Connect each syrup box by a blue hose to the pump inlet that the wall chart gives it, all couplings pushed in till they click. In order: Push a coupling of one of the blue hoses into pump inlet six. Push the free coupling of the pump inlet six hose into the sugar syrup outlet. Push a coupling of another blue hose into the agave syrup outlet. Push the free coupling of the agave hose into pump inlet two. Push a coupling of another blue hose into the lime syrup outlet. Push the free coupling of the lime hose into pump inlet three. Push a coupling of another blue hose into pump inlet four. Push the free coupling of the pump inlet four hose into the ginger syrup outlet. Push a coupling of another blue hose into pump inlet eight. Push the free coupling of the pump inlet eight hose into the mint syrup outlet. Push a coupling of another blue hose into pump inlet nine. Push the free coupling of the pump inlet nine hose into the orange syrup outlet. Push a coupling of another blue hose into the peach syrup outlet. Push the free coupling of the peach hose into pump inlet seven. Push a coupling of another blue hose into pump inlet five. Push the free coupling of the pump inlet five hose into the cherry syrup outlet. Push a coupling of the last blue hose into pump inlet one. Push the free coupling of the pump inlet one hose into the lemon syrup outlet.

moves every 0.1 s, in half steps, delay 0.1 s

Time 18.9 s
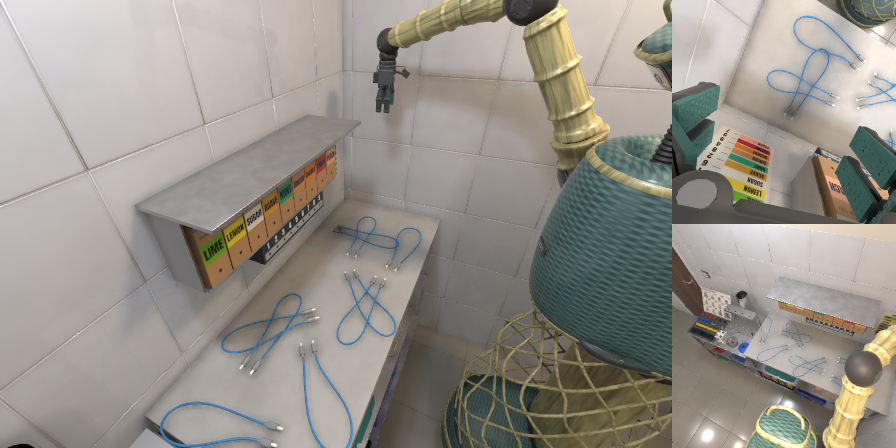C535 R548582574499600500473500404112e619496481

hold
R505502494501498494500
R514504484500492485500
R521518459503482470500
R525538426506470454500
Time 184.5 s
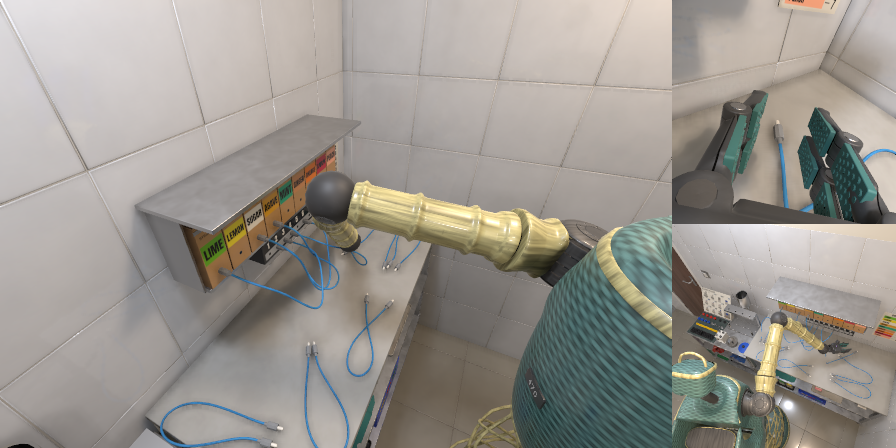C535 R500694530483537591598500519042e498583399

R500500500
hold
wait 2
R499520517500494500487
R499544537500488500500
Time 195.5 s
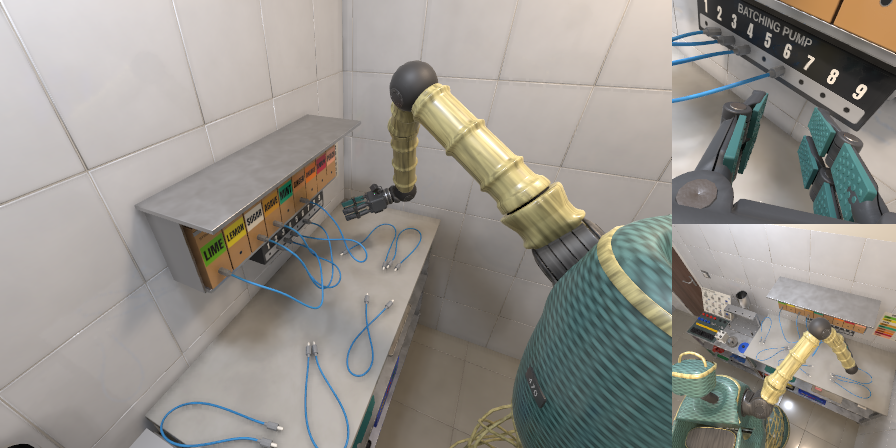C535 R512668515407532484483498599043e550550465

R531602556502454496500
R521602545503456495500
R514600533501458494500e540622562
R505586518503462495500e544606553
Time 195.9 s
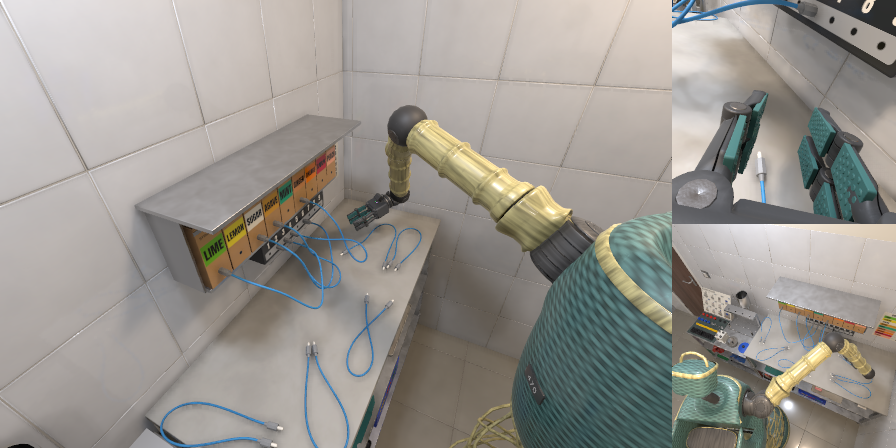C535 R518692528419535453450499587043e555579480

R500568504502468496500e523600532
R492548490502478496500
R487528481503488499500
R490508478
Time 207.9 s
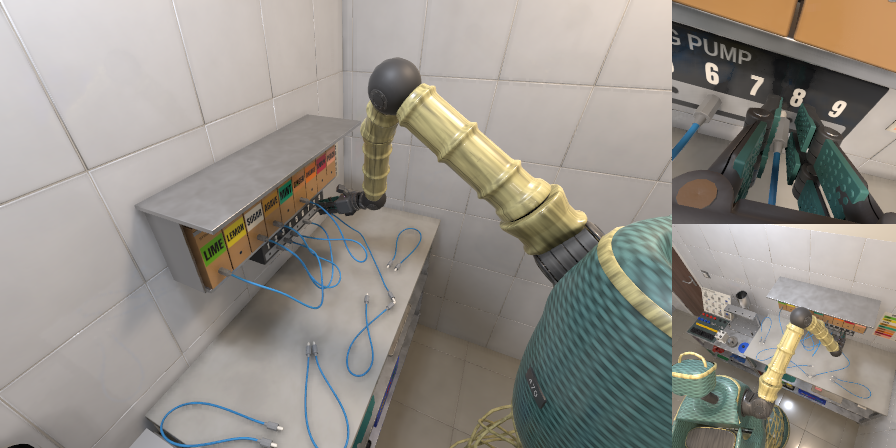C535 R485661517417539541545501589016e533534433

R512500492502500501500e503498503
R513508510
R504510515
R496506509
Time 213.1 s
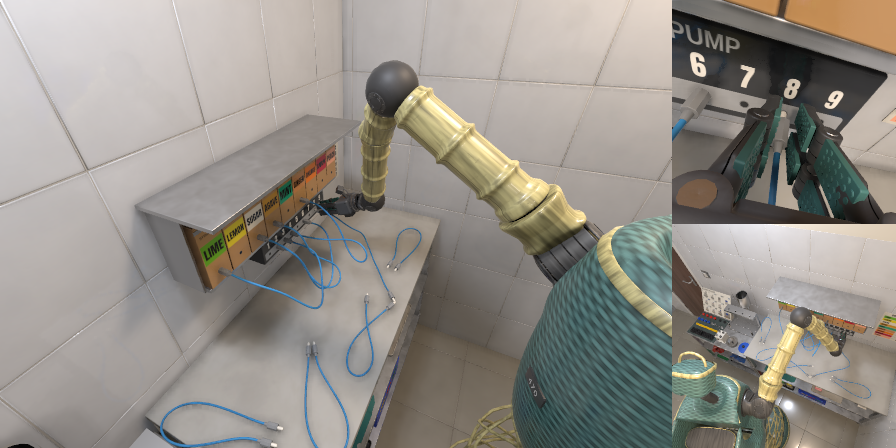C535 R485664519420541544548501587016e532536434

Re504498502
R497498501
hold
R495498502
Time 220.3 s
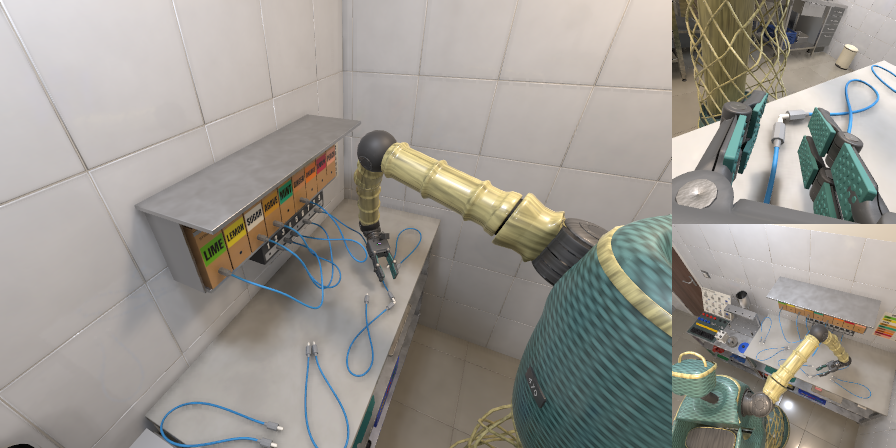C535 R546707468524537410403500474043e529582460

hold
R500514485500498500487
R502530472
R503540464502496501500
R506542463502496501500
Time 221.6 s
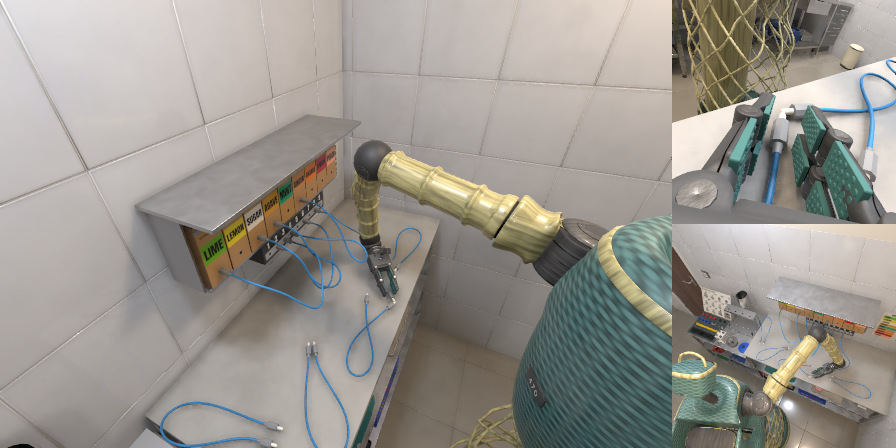C535 R547718459526537411404500472023e527588459

hold
hold
hold
R497492497502504501500e496492494
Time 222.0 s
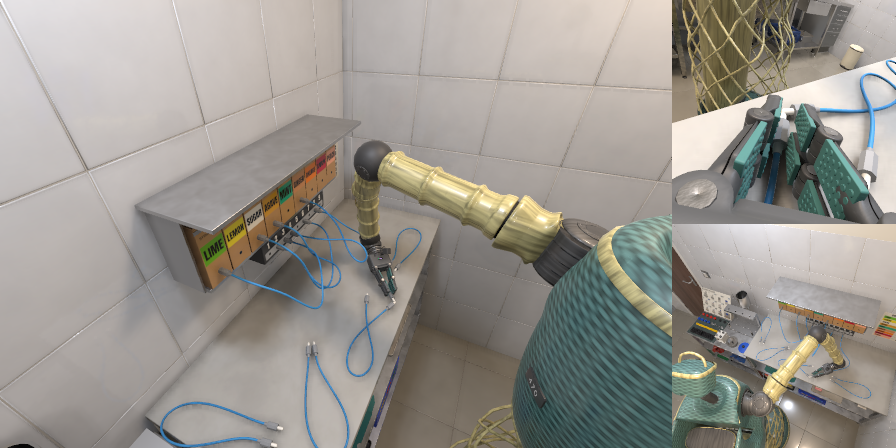C535 R547718459526537411404500472016e527588458

R493474492502512501500
R485444484503528499500
R480410471501548498500
R476390461500562500500e539384500
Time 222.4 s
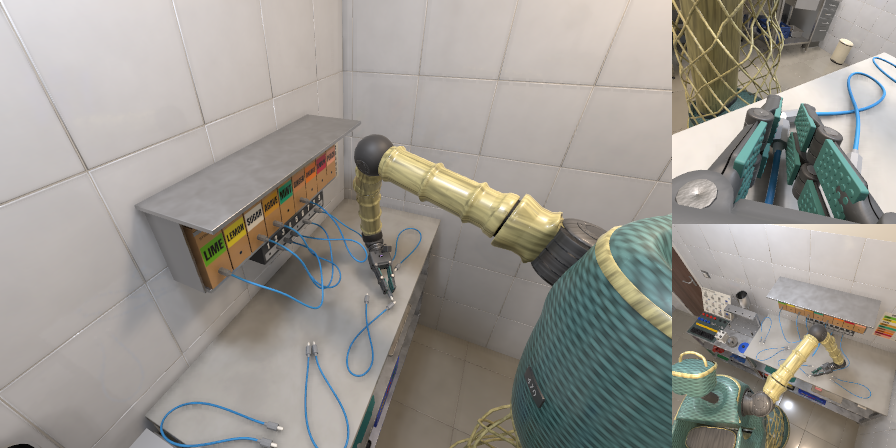C535 R545710457512538408401500487016e532575460

R472386456501568498500e536378484
R464390459501568498500e546376481
R457394465503568499500e555376477
R451400473502568501500e554382470
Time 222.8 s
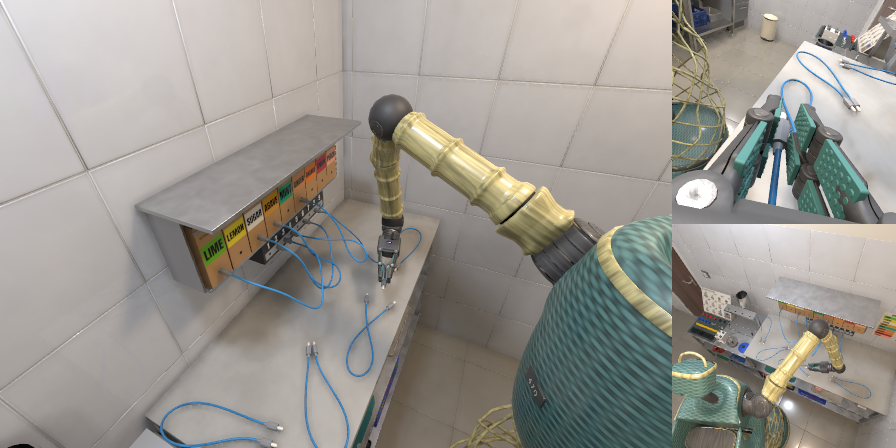C535 R538686448467540415407501537016e541548455

R447408480502566501500e548392463
R444416488502562501500e544404456
R442424493501556503500e541414453
R442432497501554503500e538424451
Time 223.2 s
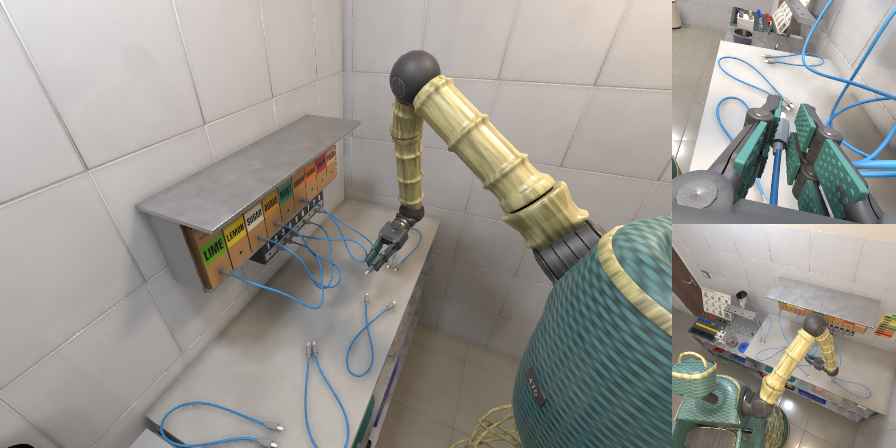C535 R526667444431541440435500576016e551526445

R444438503499552502500e531430451
R445442505499548502500e525438445
R446446508501544503500e502448428
R447448511501542503500e494454422
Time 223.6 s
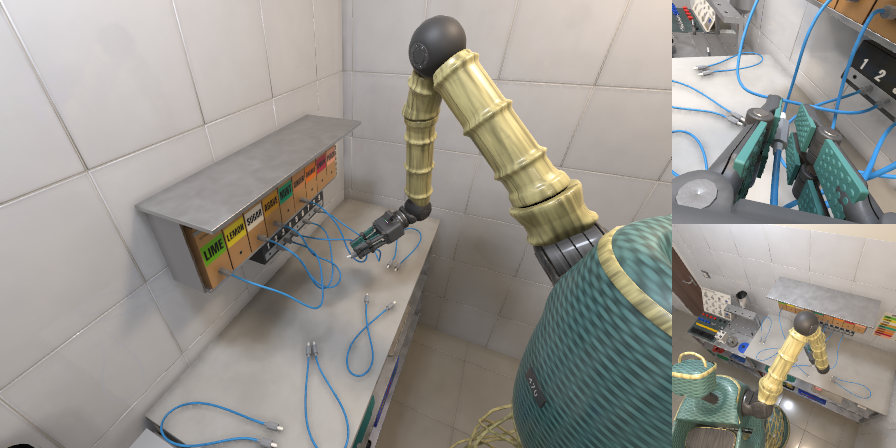C535 R514653446413540470467500594016e555512432

R447452511501542503500e500456428
R448454513501540503500e506460430
R449456516499540502500e503464427
R443458518500538500500
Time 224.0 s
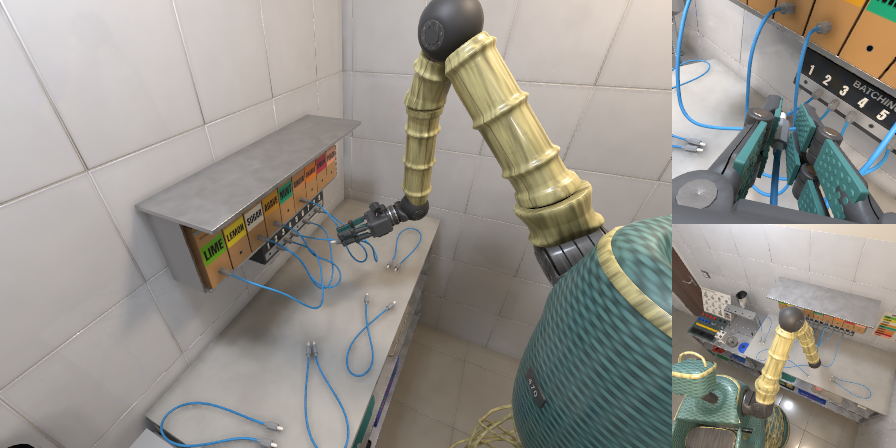C535 R503643449408538498498500600016e556503417

R438460520502538501500
R431460526502538501500
R420462536502538501500
R418470539500534500500
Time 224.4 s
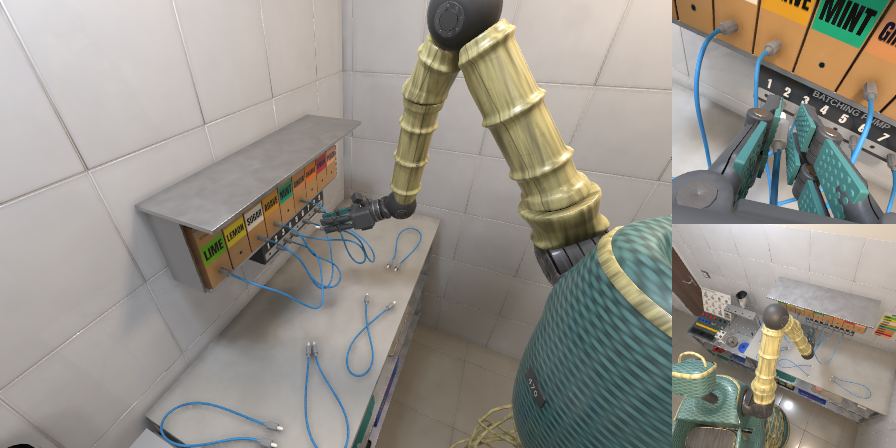C535 R489634454411538524526500597016e553499399

R427482535500526500500
R443492529502518501500e462518449
R462496520502510501500e457522450
R478498510e465520457
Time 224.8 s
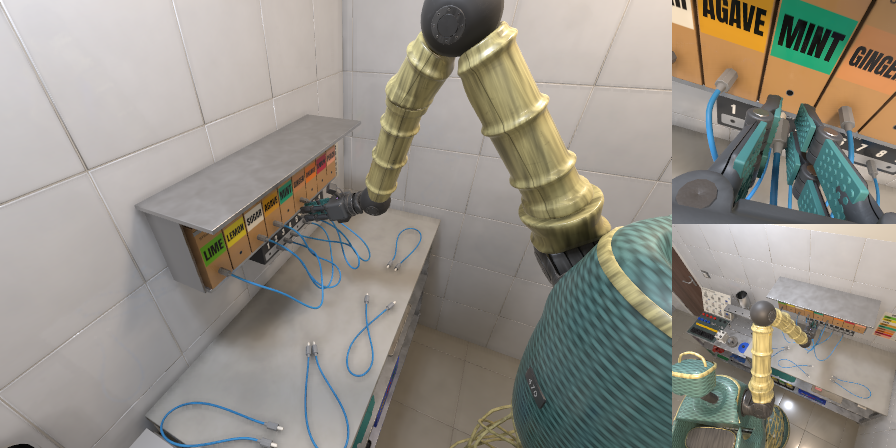C535 R476630462416538540543500590016e546502388

R488500501
hold
R500500500500500500500
R500498500
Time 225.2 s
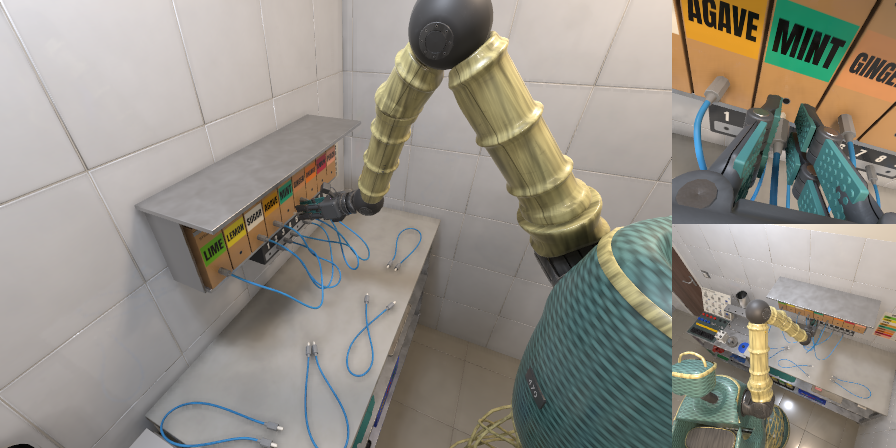C535 R474630463417538540543500590016e544503385

hold
hold
hold
hold
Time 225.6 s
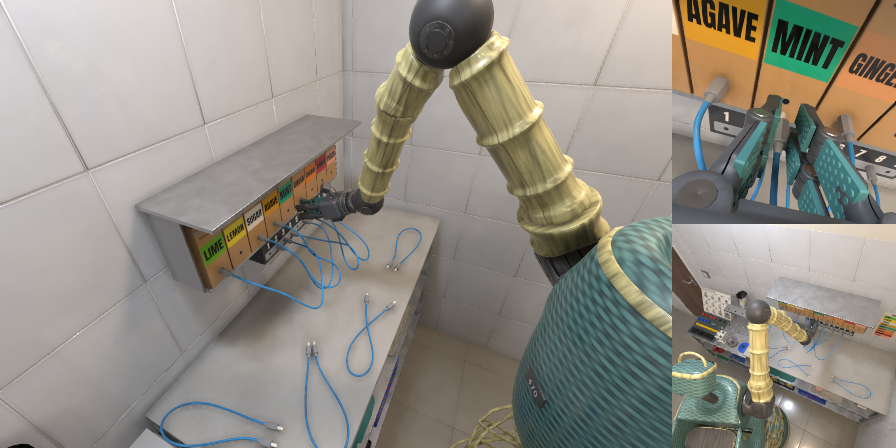C535 R474630463417538540543500590016e544503385

R489498506
R478498510
R476498509
R479498508
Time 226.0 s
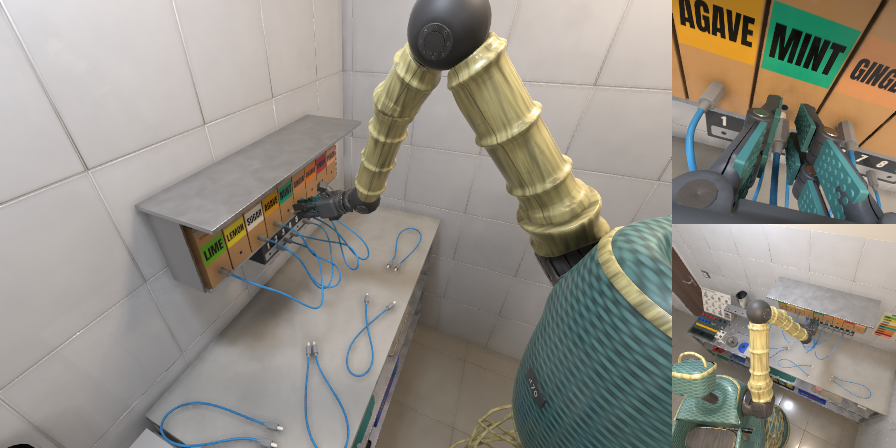C535 R470630465417538540543500590016e543504386

R483498508
R487500505
R492500503
hold
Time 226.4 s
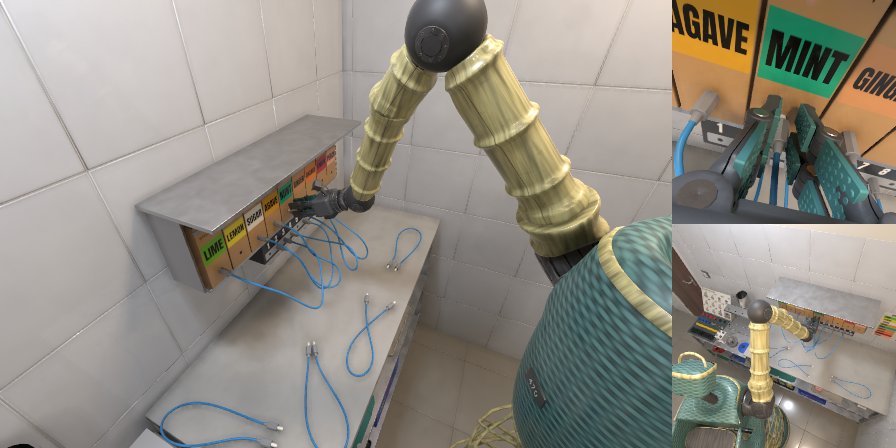C535 R468630466417538540544500590016e542505387

hold
R483500508
R470500513
R470500513
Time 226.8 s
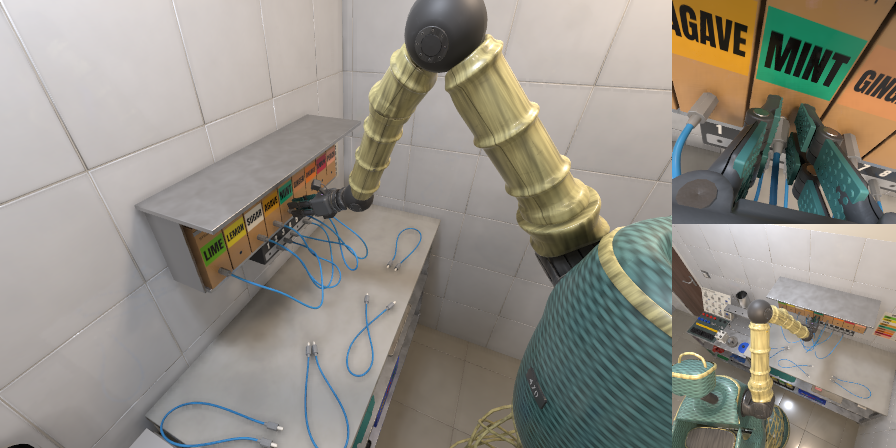C535 R466630467417539540544500590016e542505387

R469502514
R468502516
R469502514
hold
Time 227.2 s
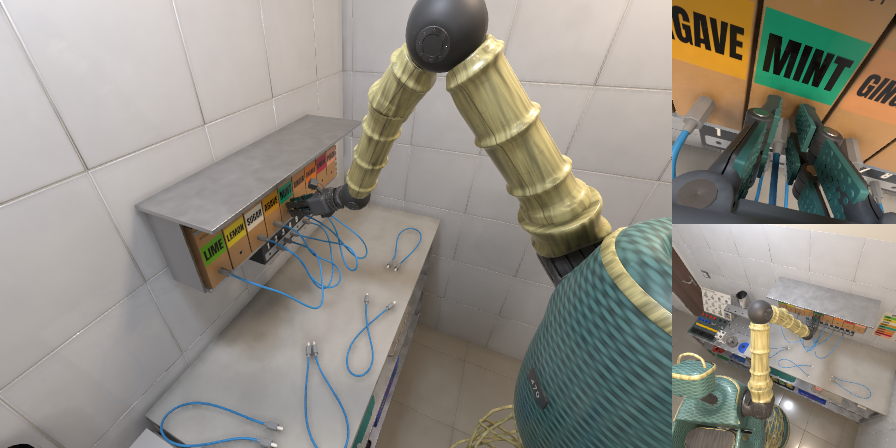C535 R466630467418540540544500590016e542505388

R472500513
R481500509
R491500505
R496500500
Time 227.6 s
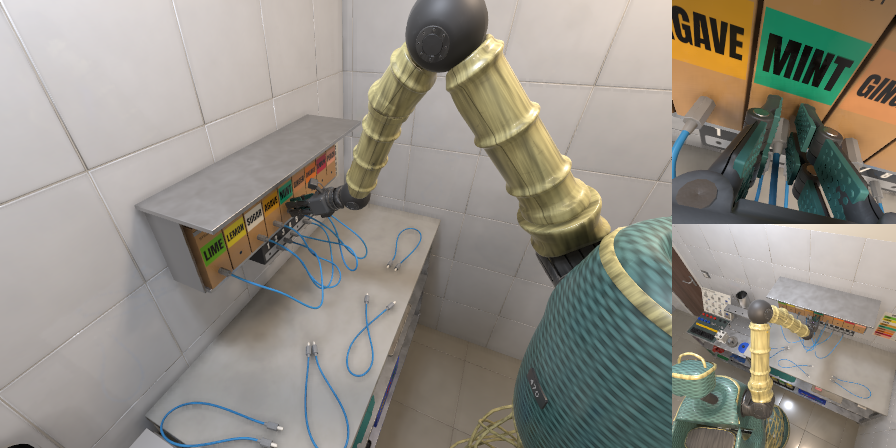C535 R466630467417540540544500590016e542505388

R498500499
R499500497
hold
hold
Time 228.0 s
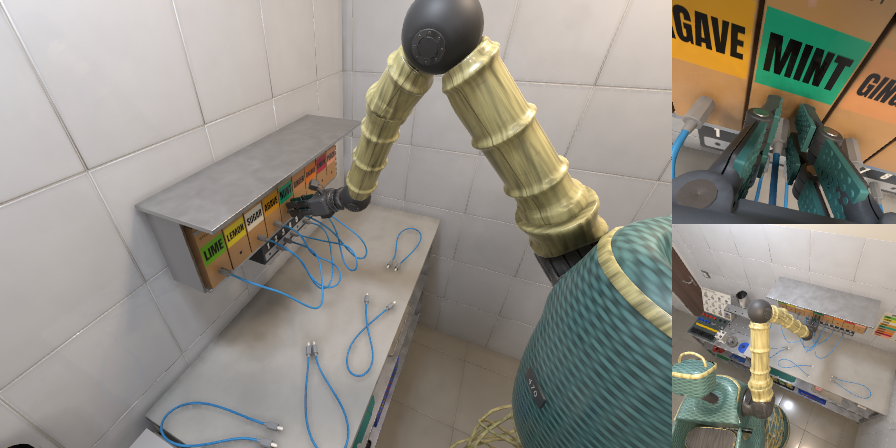C535 R466630467417538541544500590016e541505387

R499498497501498503526
hold
R500500500
R500500500500500500500
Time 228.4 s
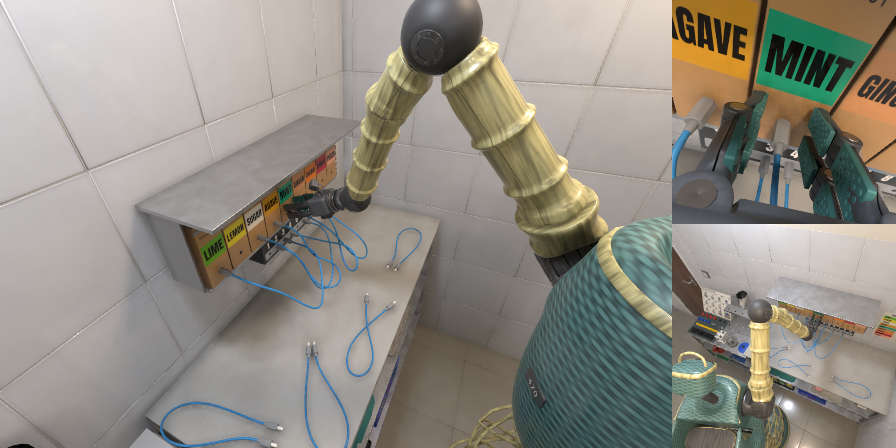C535 R465630467416537540543500590043e541506387

R508496497
R518492490
R533486482
R549480474
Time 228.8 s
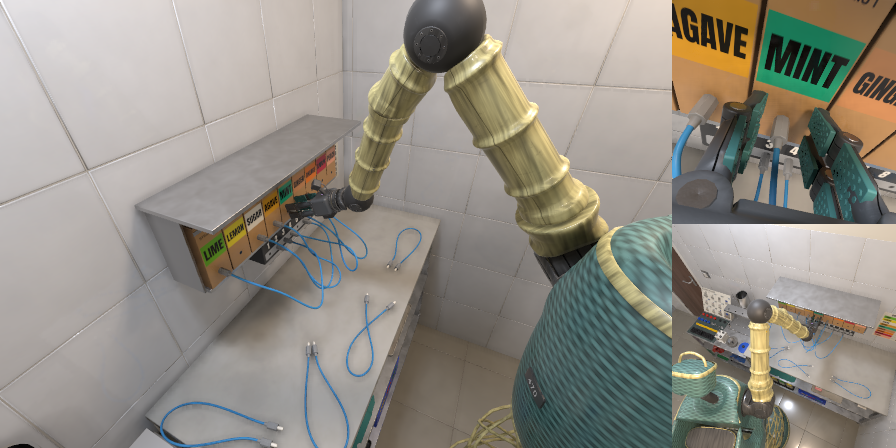C535 R469629465417537540544500590043e543504385

R567486478500492500500
R586504489500478500500
R597530509500468500500
R597554529497462501500
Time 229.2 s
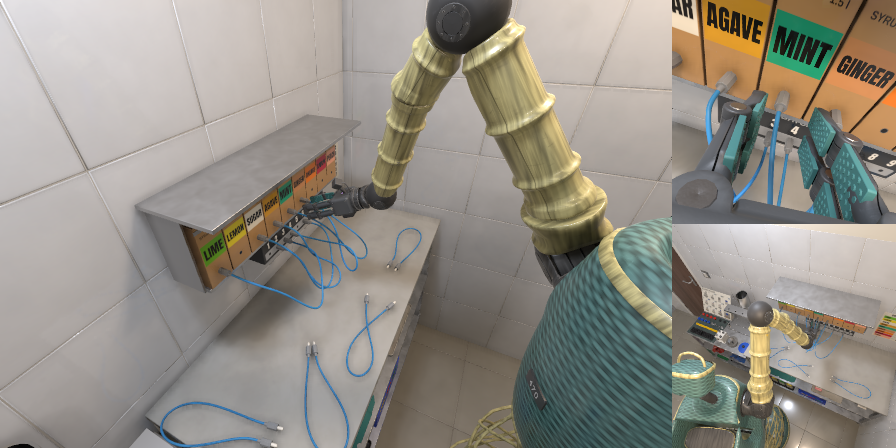C535 R487629462412537529531499595042e553499397

R592570540497460501500
R591578546498458499500e519556665
R590580553500458500500e511572653
R592582558500458500500e512584646
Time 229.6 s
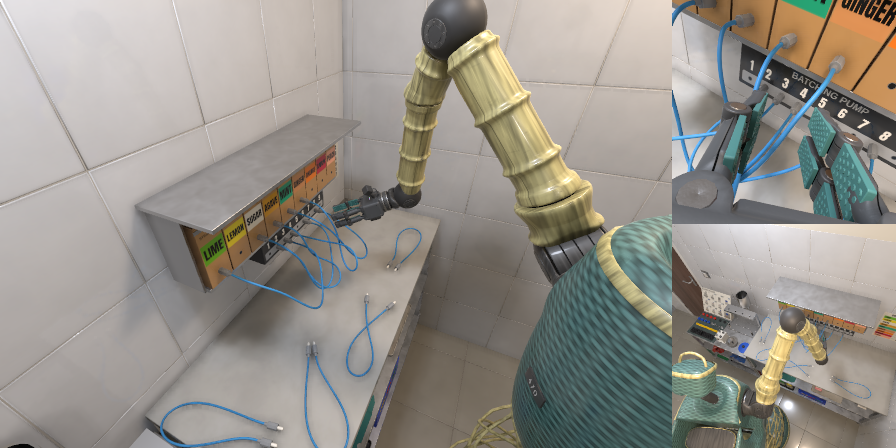C535 R506645472407537501501500600042e558510432

R593584565498458499500e513592636
R594584569498458499500e513598625
R592580569500458500500e514602612
R590576568500458500500e518602601
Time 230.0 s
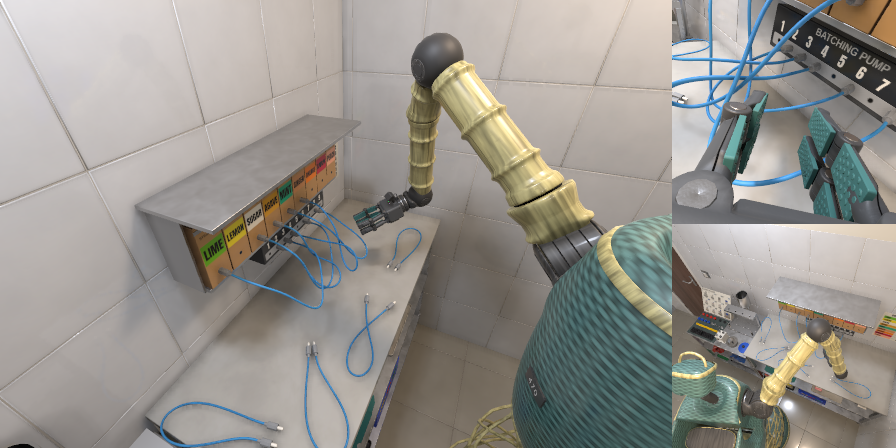C535 R526663487411537472470501595042e561530459

R591572570500458500500e522602591
R589568574500458500500e528602583
R590564577500458500500e531602576
R589560574500460500500e534602569
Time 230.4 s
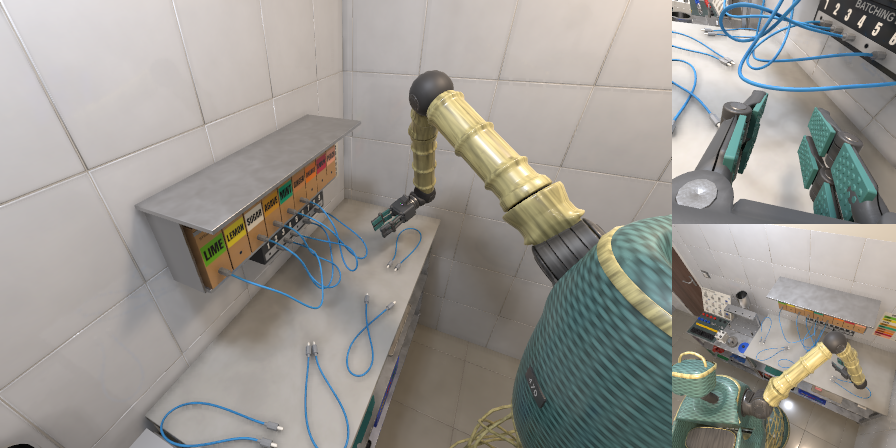C535 R546678503425536445441501581042e567553478

R583554569502460501500e537594559
R575550563502460501500e542590552
R561542550502462501500e559572549
R544534529502468501500e559556540
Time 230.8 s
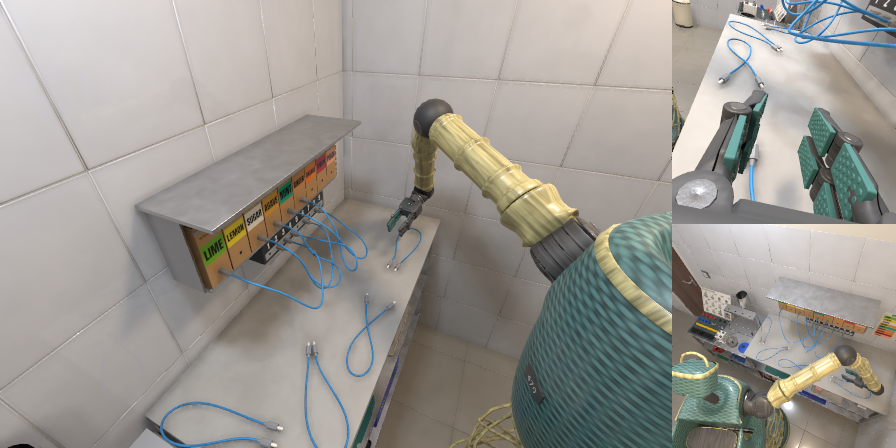C535 R563690518444536425420501560042e577571489

R526522510502476501500e537544526
R510512493503484499500
R499502484503492499500
hold
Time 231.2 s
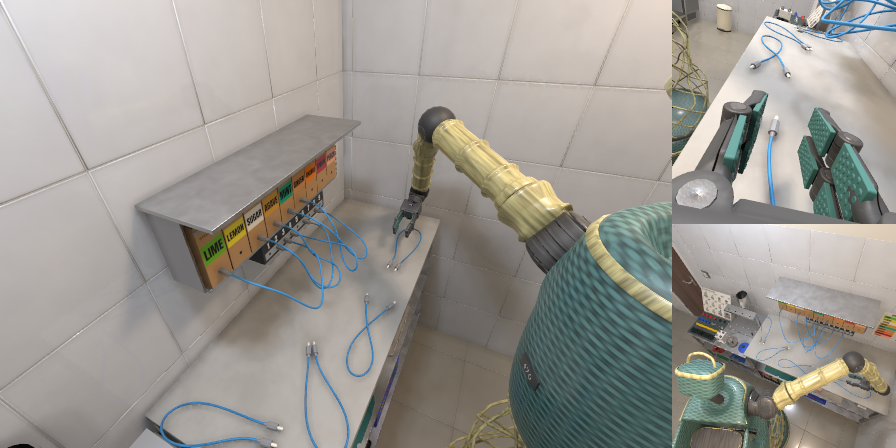C535 R567696523454536418413500549043e578573490

hold
hold
hold
R488496473500498500482
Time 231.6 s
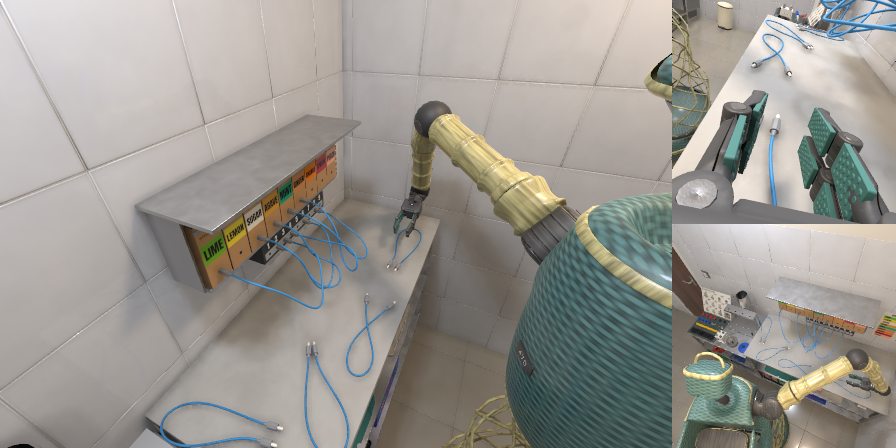C535 R568694523454537420413499549043e576566487

R490504465496498498500
R495514454
R496520447
R496524447
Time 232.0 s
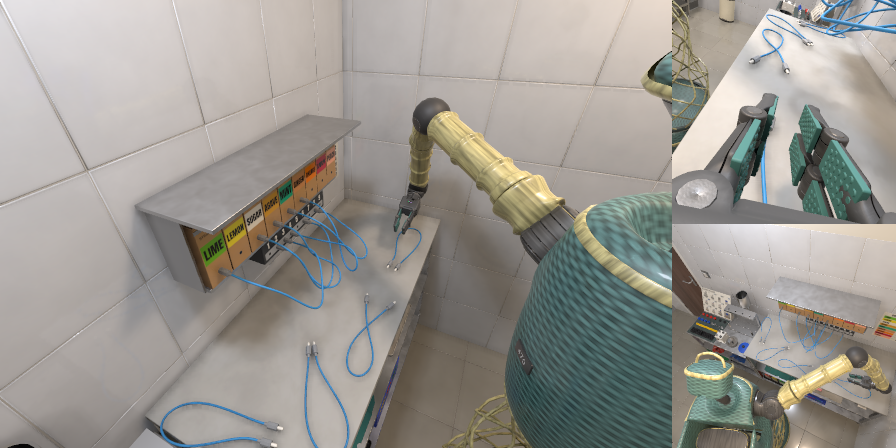C535 R566693524455540420412497548025e574565486

R497526450
R498524453
R496522456
R496522461
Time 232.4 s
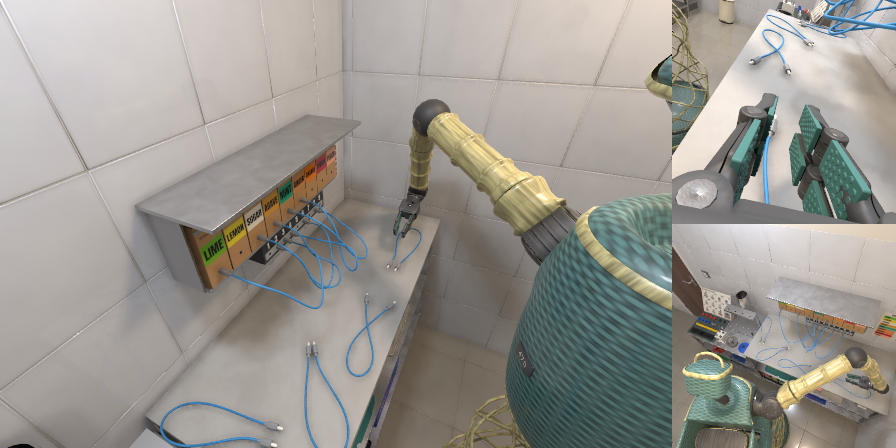C535 R565696520455539420413498549025e575567487

R494520464
R492518470
R491518472496500498500
R491518476
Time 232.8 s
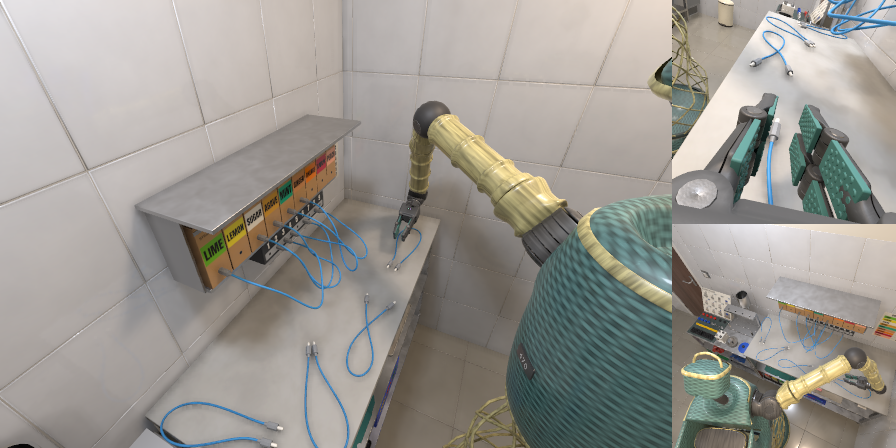C535 R565698517454538419413499549024e575568488

R489516480
R490514482
R490514484
R489512486
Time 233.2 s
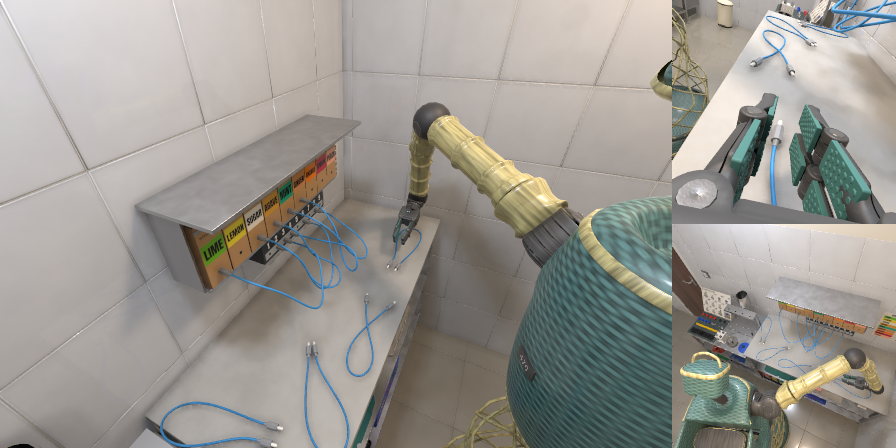C535 R564700514454538419413500549025e575570488

R489512486499500502500
R489514486
R489514486
R491512487
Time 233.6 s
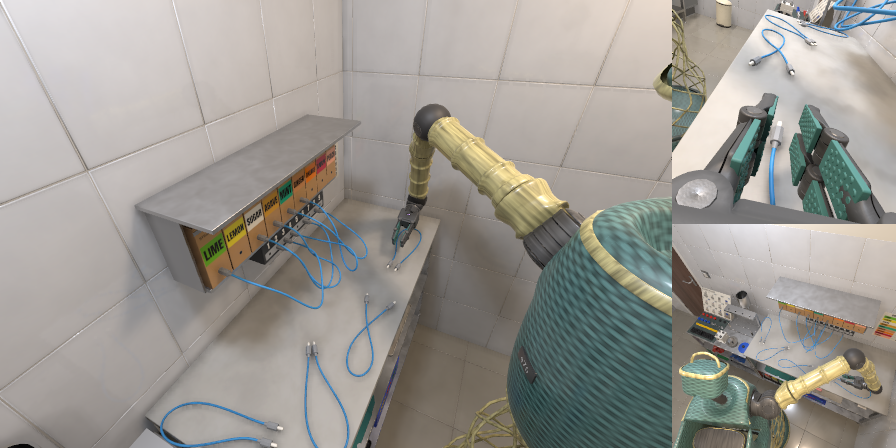C535 R563702512454537420413500550024e575571489

R491512487
R491512487
R491512487500500500500
R491512487
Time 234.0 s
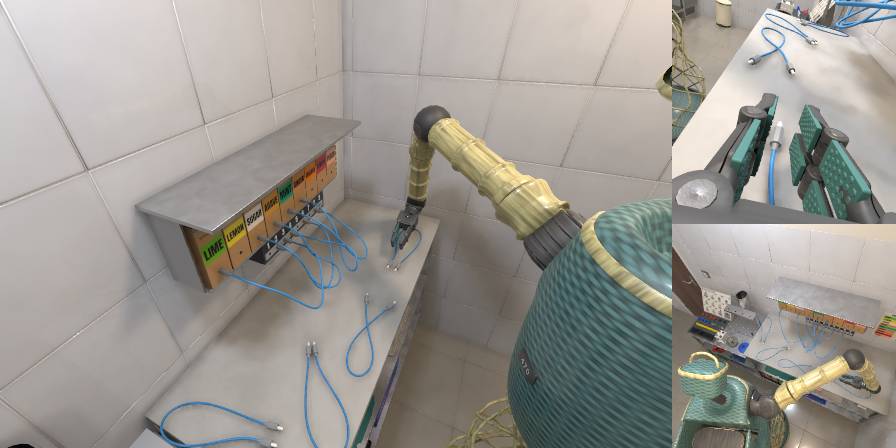C535 R562704511454537420413500550024e576572489

R491510487
R491510487498500499500
R491512487
R492512488500500500500
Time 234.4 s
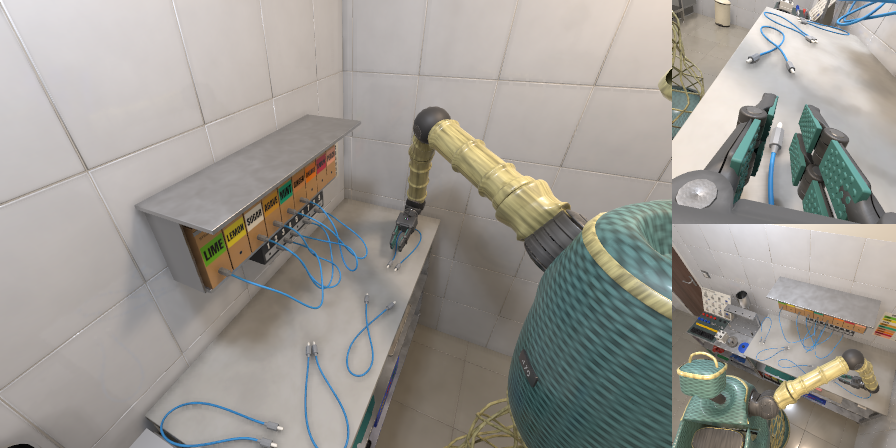C535 R561705509454537420414500550024e576574490

R494510489
R492510488
R492510488
R492510488500500500500
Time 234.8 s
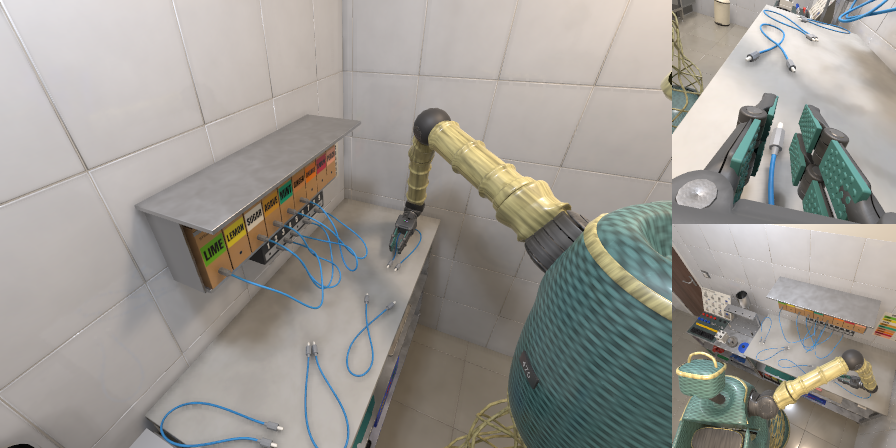C535 R560707508453537420414500550025e576575490

R492510488
R494510489
R494510489
R494510489
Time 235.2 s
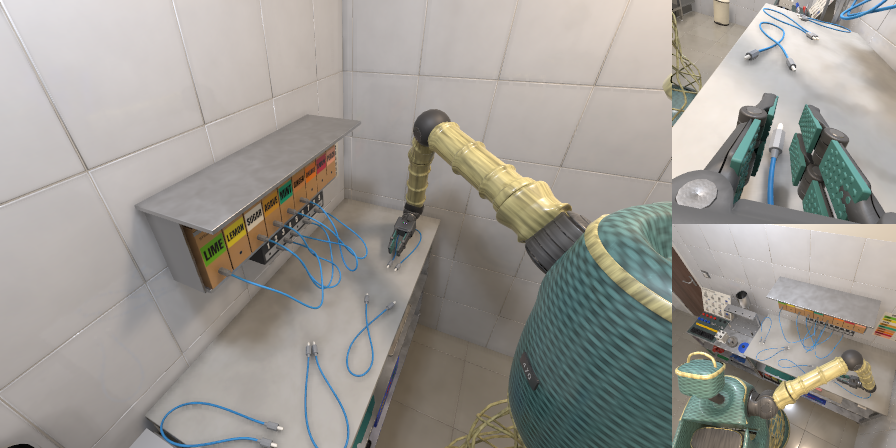C535 R559709506453538420414500551024e576576490

R494510489
R494510489
R494510489
R494508489
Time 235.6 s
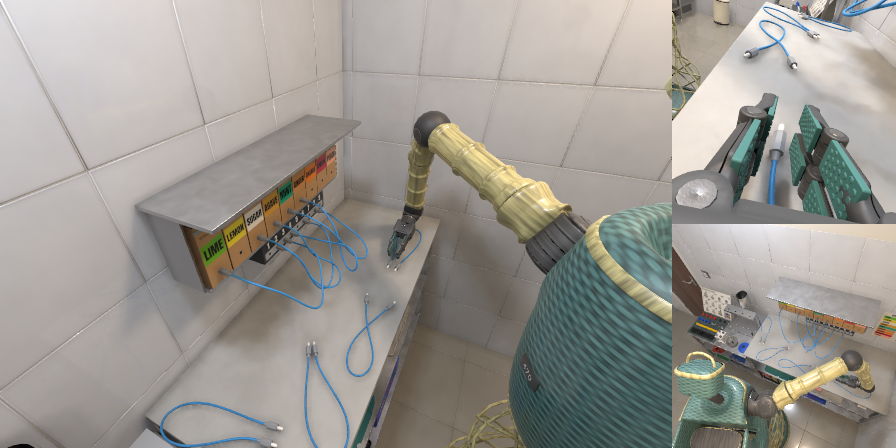C535 R558711504453538420414500550024e576577491

R492508488
R492510488500502500500
R494510489
R496508489e511548514
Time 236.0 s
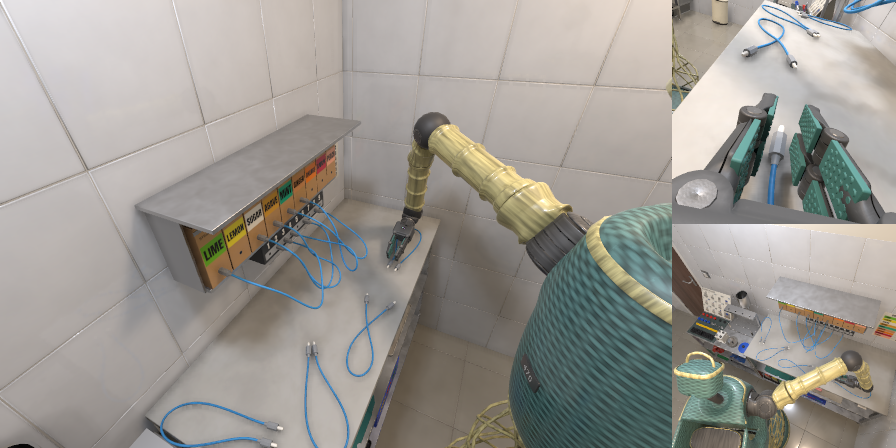C535 R557712503452538420414500551024e576578491

R496508489
R494510489
R494510489
R494508489
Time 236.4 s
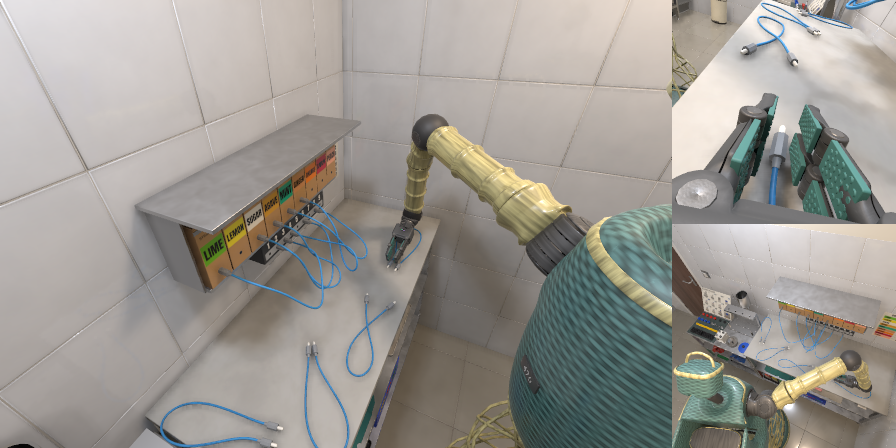C535 R556714501452538420414500551025e575580491

R495508491
R495510491
R496510489
R496510489
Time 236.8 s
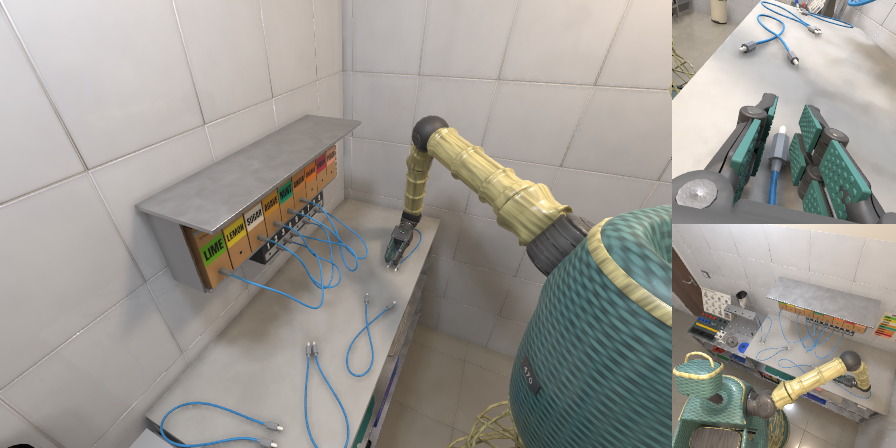C535 R555716500453538420414500551024e575581491

R495510491
hold
hold
hold
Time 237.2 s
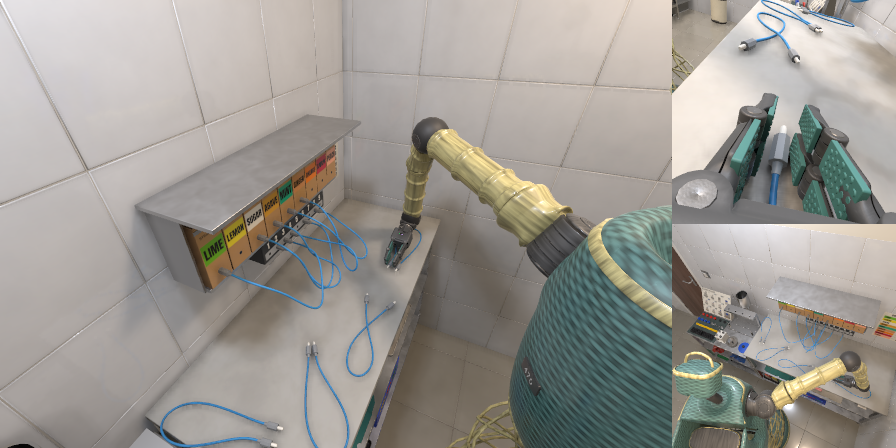C535 R554717499453538420414500551024e575582491

hold
R499504493
R501498498
R502496501
